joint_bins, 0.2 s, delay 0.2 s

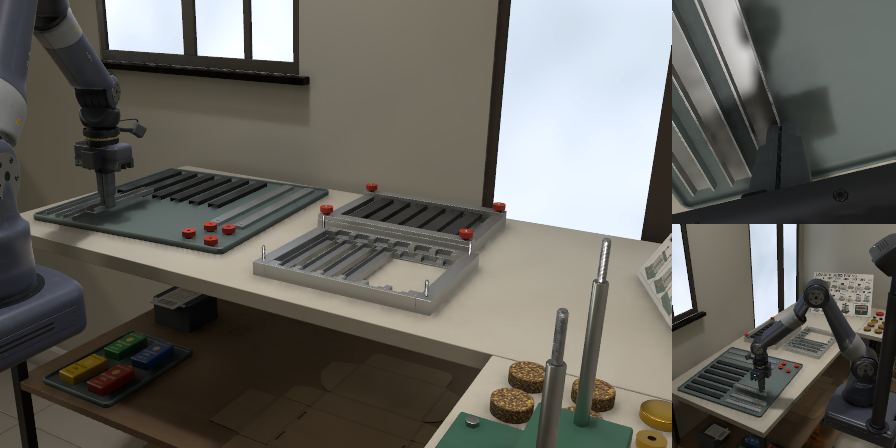R joints -24 39 92 0 49 20, 465 177 40, 0 0 -100, 7 -100 0, 1. Torso joints 511. Base. Camera -505 -889 445, 83 46 -31, 49 -87 1

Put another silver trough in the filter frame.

148 118 137 128 128 108 0 128 128 128 128
